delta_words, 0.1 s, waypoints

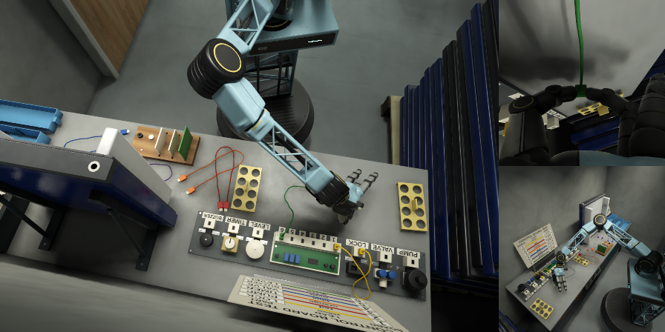R 355 1091 270, 51 86 4, 42 -28 86, 13, tips 0 -20 158, 30 120 162, 0 16 160, -30 126 155. Base. Camera 1140, -3 93 37, 100 3 0

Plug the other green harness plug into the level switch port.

R left 35 up 8 near 7 tipaway 10 cw 13 tipleft 1 close 13t500518489i500501499m500471481r500500500
